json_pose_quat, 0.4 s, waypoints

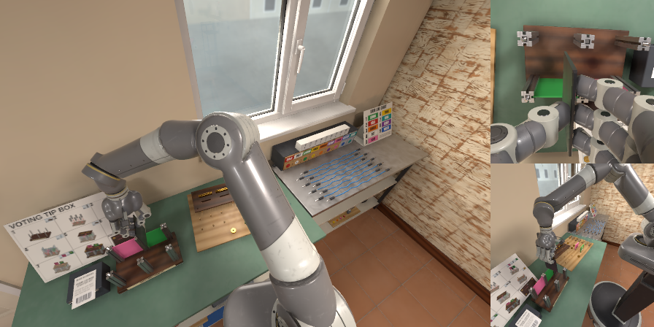R 435 496 301, -4 10 -99, -32 94 11, 0, tips 0 -12 175, 30 9 178, 0 9 177, -30 9 178. Base. Camera 21 145 963, 71 -11 -70, -15 -99 0
{"arm": {"position": [0.435, 0.496, 0.301], "rotation": [0.013, 0.163, -0.985, -0.052], "gripper": 0.000, "thumb": [0.000, -0.012, 0.175], "index": [0.030, 0.009, 0.178], "middle": [0.000, 0.009, 0.177], "ring": [-0.030, 0.009, 0.178]}, "base": [0.000, 0.000, 0.000]}

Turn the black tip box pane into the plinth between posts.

{"arm": {"position": [0.415, 0.532, 0.291], "rotation": [0.012, 0.162, -0.985, -0.055], "thumb": [0.000, 0.009, 0.164], "index": [0.030, -0.004, 0.172], "middle": [0.000, -0.002, 0.173], "ring": [-0.030, -0.003, 0.173]}}
